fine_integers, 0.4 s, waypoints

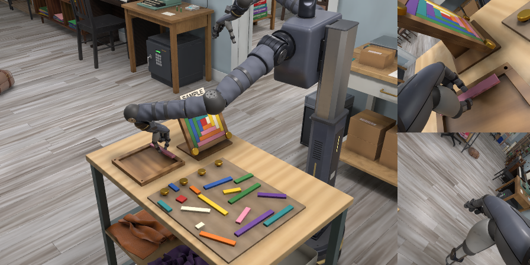R 438 54 341, 0 0 -100, 100 0 0, 96, tips 15 -12 123, 21 106 124, 4 106 125, -13 107 122, -28 104 102. L 327 609 39, -7 1 -100, 13 99 0, 6, tips 15 -32 124, 15 -61 125, 7 -44 67, -10 -41 59, -21 -40 54. Base. Camera -774 1639 992, 57 -65 -51, -76 -65 -2
43778,5374,34086,-22213,-22214,11,9600,1493,-1203,12306,2112,10564,12424,394,10632,12533,-1255,10667,12163,-2816,10435,10223,32699,60903,3924,-2029,-30685,-45,565,1492,-3163,12371,1549,-6087,12501,655,-4370,6677,-974,-4104,5941,-2129,-4016,5407,0,0,0

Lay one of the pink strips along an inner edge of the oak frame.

43771,5426,34104,-22214,-22214,3,9600,1492,-1200,12307,2112,10562,12425,393,10631,12533,-1256,10666,12164,-2816,10434,10224,32981,60881,3324,-2030,-30693,-59,0,1578,-3513,12337,1568,-5703,12398,645,-4366,6661,-983,-4117,5905,-2091,-3984,5468,-1,0,-6
